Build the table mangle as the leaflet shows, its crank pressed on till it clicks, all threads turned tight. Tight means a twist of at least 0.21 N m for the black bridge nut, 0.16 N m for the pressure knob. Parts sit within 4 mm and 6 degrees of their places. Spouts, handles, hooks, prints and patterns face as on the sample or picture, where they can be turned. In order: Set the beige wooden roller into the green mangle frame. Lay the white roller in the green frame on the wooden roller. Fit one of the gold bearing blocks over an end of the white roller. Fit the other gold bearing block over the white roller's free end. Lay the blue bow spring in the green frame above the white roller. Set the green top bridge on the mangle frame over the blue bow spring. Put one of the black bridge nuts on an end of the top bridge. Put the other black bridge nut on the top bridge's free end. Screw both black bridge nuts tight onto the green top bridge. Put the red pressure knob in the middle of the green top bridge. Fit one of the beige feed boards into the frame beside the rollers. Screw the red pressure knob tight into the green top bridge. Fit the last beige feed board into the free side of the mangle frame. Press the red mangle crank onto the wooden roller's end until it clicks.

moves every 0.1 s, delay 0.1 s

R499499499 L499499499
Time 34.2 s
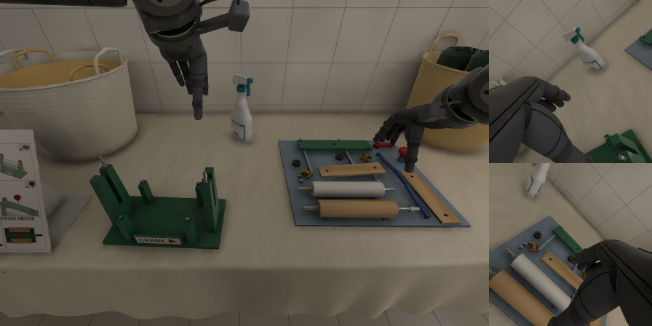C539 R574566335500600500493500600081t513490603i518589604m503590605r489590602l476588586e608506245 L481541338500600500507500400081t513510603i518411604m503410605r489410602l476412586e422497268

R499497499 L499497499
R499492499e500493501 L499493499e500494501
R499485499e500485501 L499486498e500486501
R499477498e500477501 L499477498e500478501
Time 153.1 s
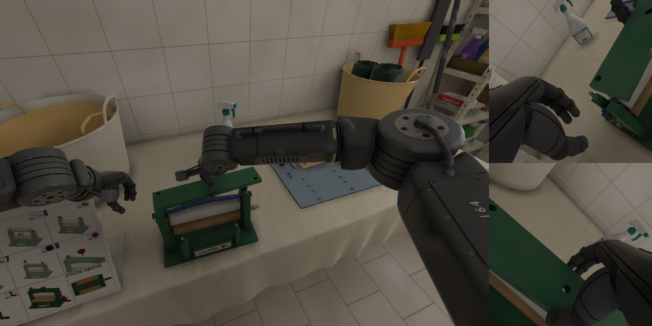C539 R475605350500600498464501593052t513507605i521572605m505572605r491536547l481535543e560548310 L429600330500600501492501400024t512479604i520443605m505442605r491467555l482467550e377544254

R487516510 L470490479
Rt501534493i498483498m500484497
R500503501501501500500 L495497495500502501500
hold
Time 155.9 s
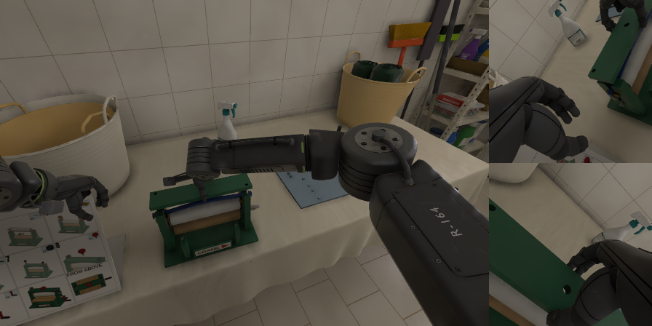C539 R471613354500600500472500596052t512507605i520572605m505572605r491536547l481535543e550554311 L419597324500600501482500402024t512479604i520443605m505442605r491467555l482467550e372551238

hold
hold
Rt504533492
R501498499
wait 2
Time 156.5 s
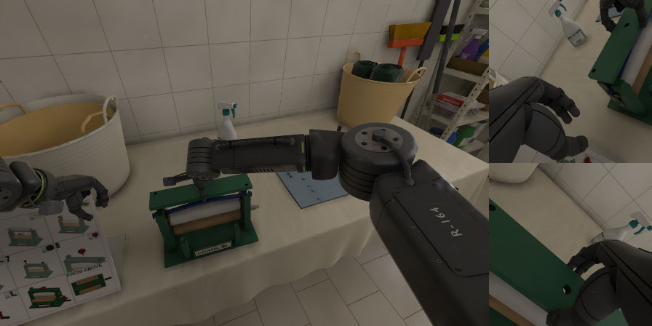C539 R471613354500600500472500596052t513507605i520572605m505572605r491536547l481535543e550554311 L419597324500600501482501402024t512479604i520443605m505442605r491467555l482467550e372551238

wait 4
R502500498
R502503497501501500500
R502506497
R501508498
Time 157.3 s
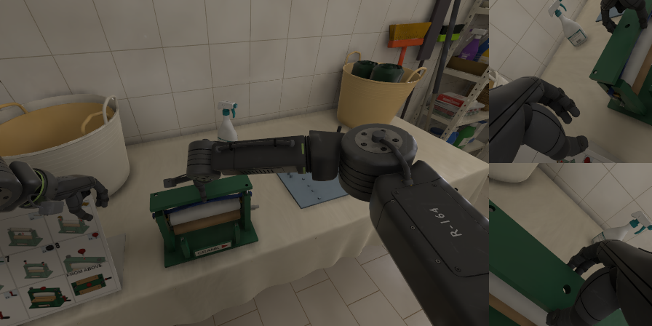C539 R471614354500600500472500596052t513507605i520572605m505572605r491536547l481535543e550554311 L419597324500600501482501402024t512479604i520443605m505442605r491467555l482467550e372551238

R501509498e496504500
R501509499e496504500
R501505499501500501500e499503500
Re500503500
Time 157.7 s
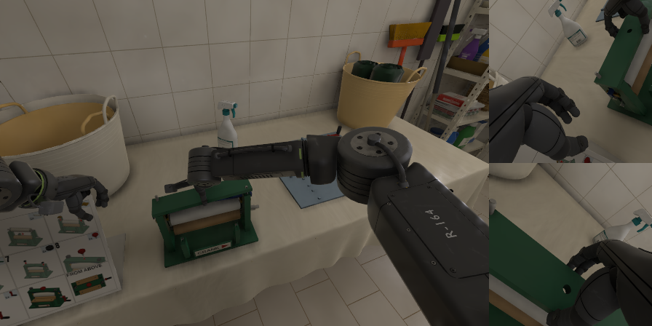C539 R471618354501600500472500596052t513507605i520572605m505572605r491536547l481535543e549555311 L419597324500600501482501402024t512479604i520443605m505442605r491467555l482467550e372551238

R502499498
hold
hold
hold
hold
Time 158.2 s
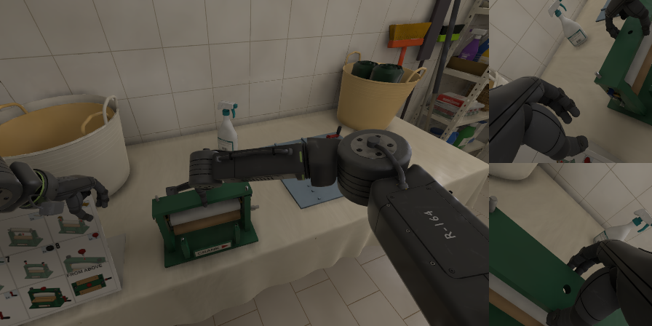C539 R471619354500600501472499596052t513507605i520572605m505572605r491536547l481535543e550557311 L419597324500600501482501402024t512479604i520443605m505442605r491467555l482467550e372551238

R501499499499501501500
R501501500498501502500
R501501500
R501500499499500501500
hold
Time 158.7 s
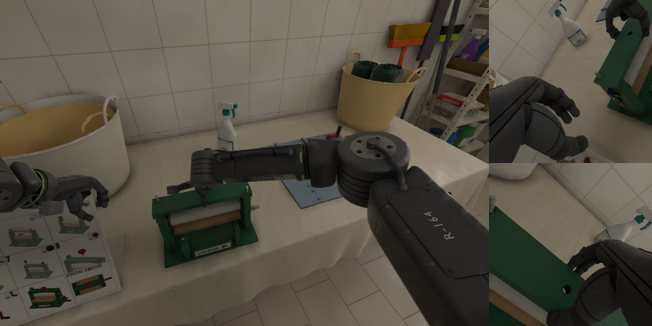C539 R471619354498600499472500596052t513507605i520572605m505572605r491536547l481535543e550557311 L419597324500600501482501402024t512479604i520443605m505442605r491467555l482467550e372551238

hold
hold
hold
hold
hold
hold
hold
hold
hold
Rt505533492
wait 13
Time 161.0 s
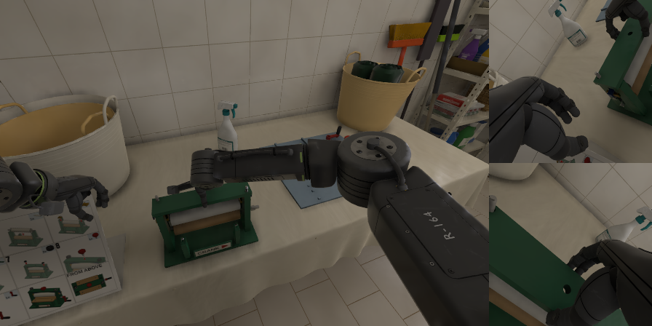C539 R471619354498600499472500596052t513507604i520572605m505572605r491536547l481535543e550557311 L419597324500600501482501402024t512479604i520443605m505442605r491467555l482467550e372551238

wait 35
Rt503533492
hold
hold
hold
hold
hold
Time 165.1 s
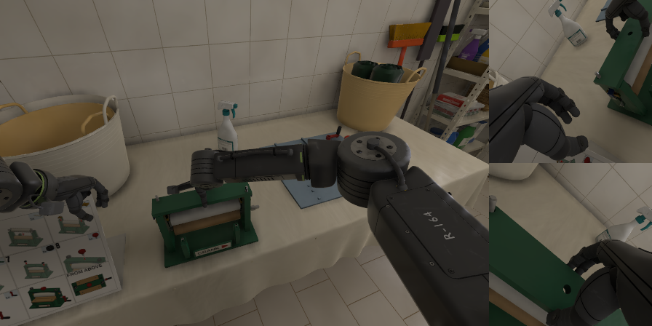C539 R471619354498600499472500596052t513507604i520572605m505572605r491536547l481535543e550557311 L419597324500600501482501402024t512479604i520443605m505442605r491467555l482467550e372551238

hold
hold
hold
hold
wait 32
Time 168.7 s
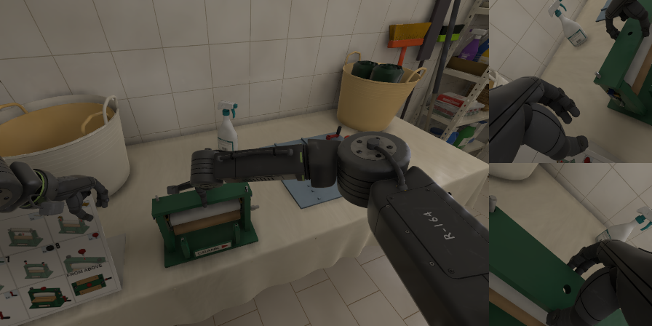C539 R471619354498600499472500596052t513507604i520572605m505572605r491536547l481535543e550557311 L419597324500600501482501402024t512479604i520443605m505442605r491467555l482467550e372551238

Rt504533492
hold
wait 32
R502500499t502519498i499491500m499490499
Rt500502500i500499500m500499500
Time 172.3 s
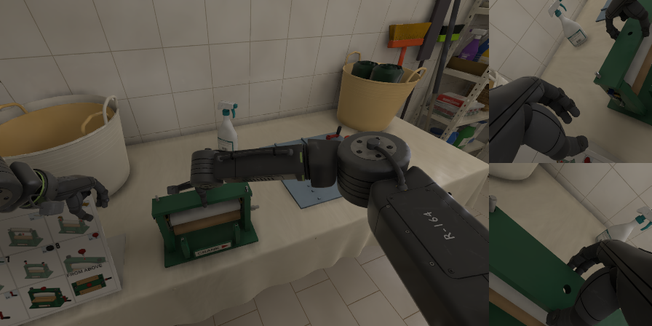C539 R471619354498600499472500596052t513507604i520572605m505572605r491536547l481535543e550557311 L419597324500600501482501402024t512479604i520443605m505442605r491467555l482467550e372551238

Rt500499500i500501500m500501500
Rt500499500i500501500m500501500
Rt500499500i500502500m500502500
R501499499t500498500i500502500m500502500
Rt500492499i500507500m500507500r500500501l500499502
Rt500492500i500508500m500508500r500498505l501498504
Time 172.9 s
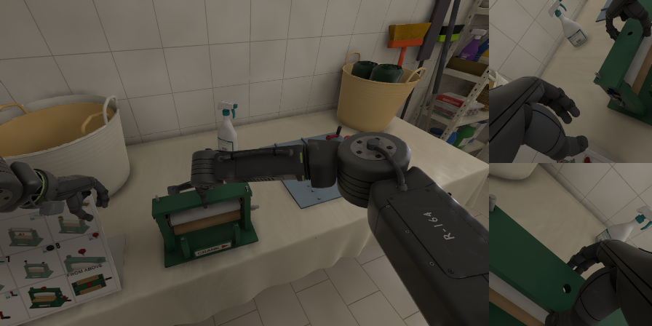C539 R471620354498600499472500596058t513504604i520575605m505575605r491536547l481535543e550558311 L419597324500600501482501402024t512479604i520443605m505442605r491467555l482467550e372551238

Rt500495500i500505500m500505500r500499503l500500503
Ri499500500m500501500r500499505l500500502
R501494499t500501500m500499500r500499504l500500501 L508499500
R501484499i500499500l500500502 L521498503
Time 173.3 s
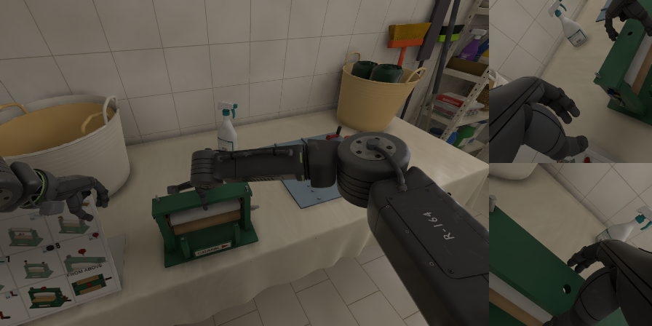C539 R471620355498600499472500596072t513497604i520582605m505582605r491535551l481534546e550558311 L419597324500600501482501402024t512479604i520443605m505442605r491467555l482467550e372551238

R505473496e505484500 L537498506
R514466489r500500501l501500501e516477499 L552498509
R525464480500501500500l501500501 L561499510
R536467471499502500500 L565499511e525476555
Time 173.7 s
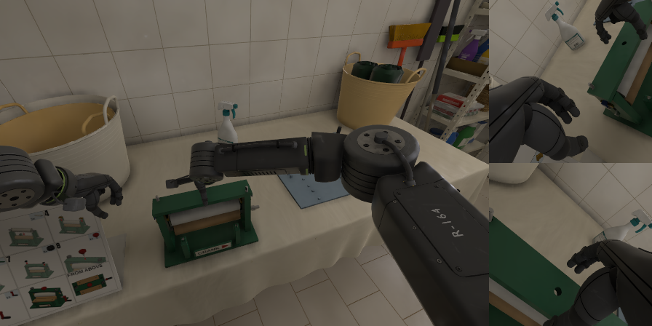C539 R472613354498600499472500596071t513498604i520581605m505581605r491534555l481534548e552553311 L428597326500600501482500402024t512479604i520443605m505442605r491467555l482467550e374547246

R544471464l500500501 L562499510500499499500e529476553
R548474461499502499500e547469488 L555498509
R546476462500502499500e542465485 L541499506
R540479466500502499500e534462483 L524499503
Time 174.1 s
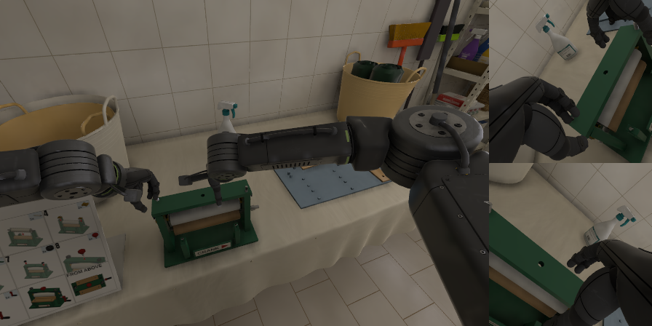C539 R484603343498600499474500597071t513498604i520581605m505581605r491534555l482534549e566545309 L448597330500600500483500402024t512479604i520443605m505442605r491467555l482467550e383539263

R531485473499502499500e526471485
R518491484
hold
hold
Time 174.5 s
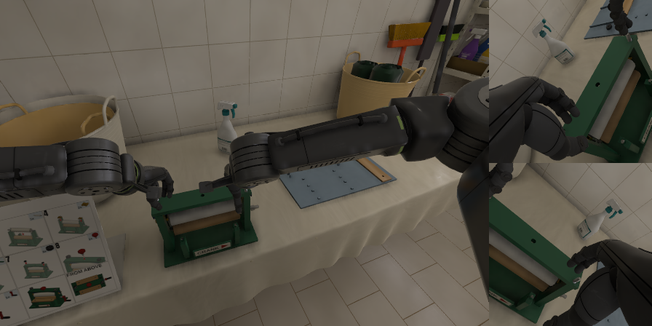C539 R495597334498600500476500597071t513498604i520581605m505581605r491534555l482534549e575535304 L454596331500600500483500401024t512479604i520443605m505442605r491467555l482467550e386537269

hold
R501500498500500500500 L501499499
R501499498
hold
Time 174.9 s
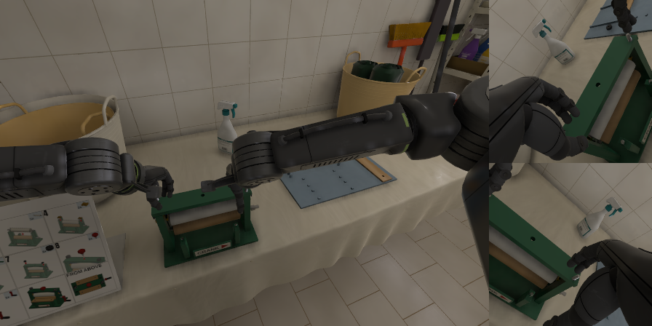C539 R496597334499600499476501597071t513498604i520581605m505581605r491534555l482534549e576534304 L454596331500600500483500401024t512479604i520443605m505442605r491467555l482467550e386537268

B502496501
B507487504
B513477507
B519468509
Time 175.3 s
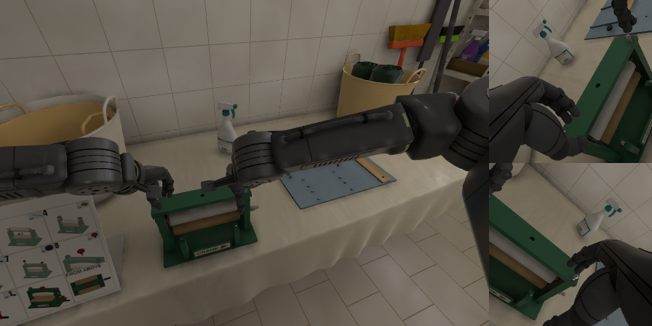C539 R496596334499600499476500597071t513498604i520581605m505581605r491534555l482534549e577534305 L454596331501600501483501401024t512479604i520443605m505442605r491467555l482467550e388537269

B524460511
B528452513
B530447515
B532444516
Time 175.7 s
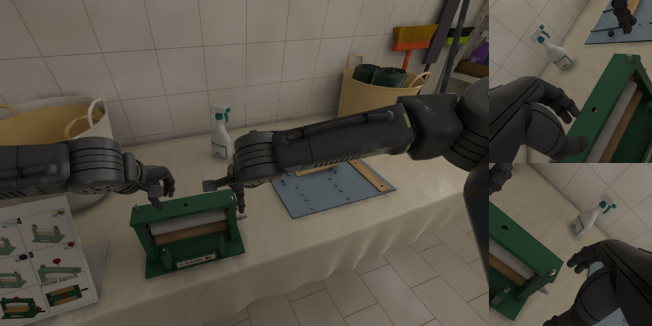C539 R496597334499600499476501597071t513498604i520581605m505581605r491534555l482534549e577534304 L454596331500600500483500401024t512479604i520443605m505442605r491467555l482467550e387537269

B534443517
B534443517
B533444516
B530447515
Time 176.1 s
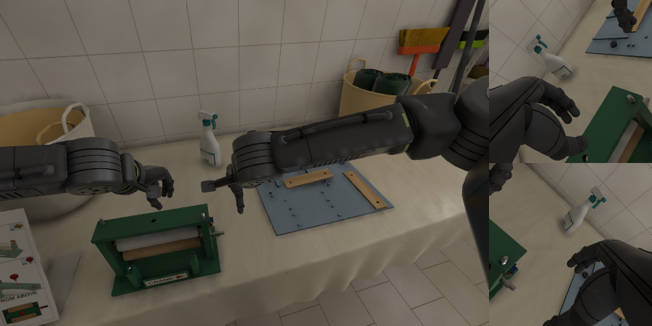C539 R496597334499600499476501597071t513498604i520581605m505581605r491534555l482534549e575534304 L454596331500600500483500401024t512479604i520443605m505442605r491467555l482467550e386537269

B527453513
B524460511
B519467509
B514476507
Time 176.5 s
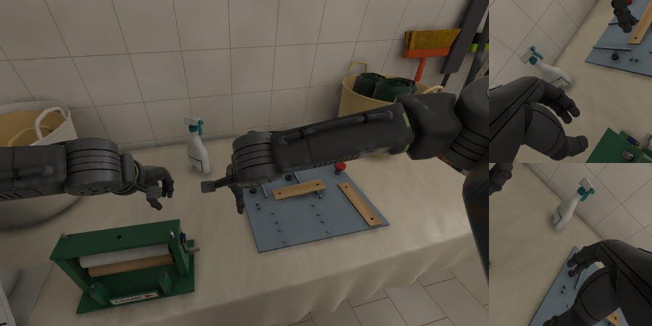C539 R495597334498600499476501597071t513498604i520581605m505581605r491534555l482534549e575534303 L454596331500600500483500401024t512479604i520443605m505442605r491467555l482467550e385537268

B508486505
B503494502
B503492502
B507484504
